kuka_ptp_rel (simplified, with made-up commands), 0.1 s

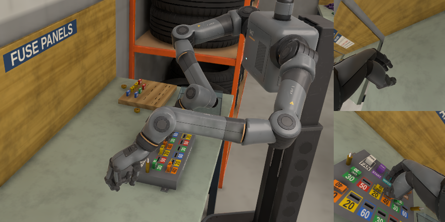R joints 77 16 -97 98 42 -94 129, 496 97 106, 4 -5 -100, 92 -39 6, 24, tips 17 26 123, 25 66 125, 6 67 124, -13 41 62. L joints 28 56 -22 84 43 -63 29, 668 437 168, -1 1 -100, -98 -17 1, 30, tips 17 -24 124, 26 -70 125, 6 -70 124, -13 -40 67. Torso joints 755. Base. Camera 740 1327 872, -18 -87 -46, -98 18 5

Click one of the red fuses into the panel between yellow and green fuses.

R: PTP_REL {A1 0.14, A2 4.25, A3 0.20, A4 4.46, A5 -0.16, A6 -0.43, A7 0.18}
R: GRIP(23.6)
L: PTP_REL {A1 0.06, A2 -0.01, A3 -0.03, A4 0.03, A5 -0.04, A6 -0.07, A7 0.04}
L: GRIP(30.7)
